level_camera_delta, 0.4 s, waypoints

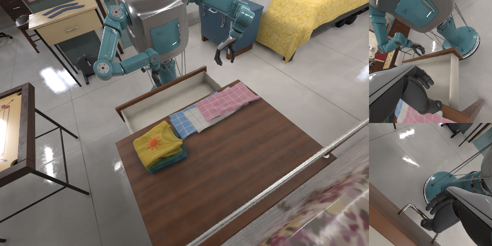R -261 779 881, 29 83 -47, -42 55 72, 23, tips 15 28 125, 21 66 125, 4 67 125. L 162 598 831, 15 96 -25, 97 -20 -17, 45, tips 15 -17 124, 21 -76 125, 4 -76 125. Base. Camera 1430, -10 81 58, 99 12 0

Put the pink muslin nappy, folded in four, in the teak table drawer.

R503441496536502499501t501499500i500501500m500500500 L510505483500497501501t500500500i500501500m500500500 B500500500
